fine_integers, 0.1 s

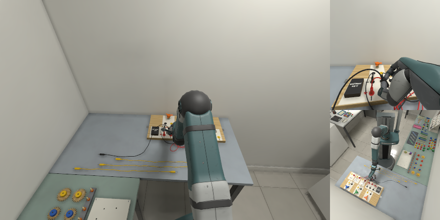R 665 -143 122, 56 29 -78, 61 -78 14, 0, tips 18 35 106, 19 57 108, 6 44 63. Base. Camera 20 141 873, 72 -29 -63, -37 -93 0
66527,-14311,12182,-27076,-10003,-10100,22,1783,3534,10605,1897,5671,10767,633,4441,6297,0,0,0

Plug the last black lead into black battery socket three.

70168,-15260,11966,-26199,-7073,-11971,3,1883,4537,10086,2034,4726,10278,636,4446,6291,10,0,3
